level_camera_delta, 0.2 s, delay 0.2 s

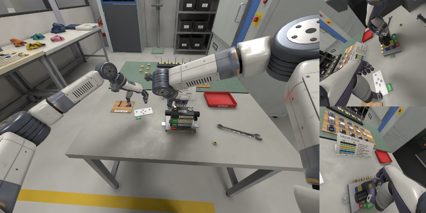R 75 410 430, 0 100 0, 73 0 68, 5, tips 17 32 106, 18 60 108, 7 44 68, -10 41 60, -21 40 55. L -119 423 485, 0 100 0, -93 0 -37, 70, tips 15 -4 125, 21 -90 126, 4 -90 125, -12 -90 122, -27 -91 109. Base. Head -2 43. Camera 533, 0 68 73, 100 0 0

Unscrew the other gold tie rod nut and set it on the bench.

R500501503500395501495t501504498i501494498m500500496r500500497l500501497 L500501500t500500500i500500500m500500500r500500500l500499500 B500500500
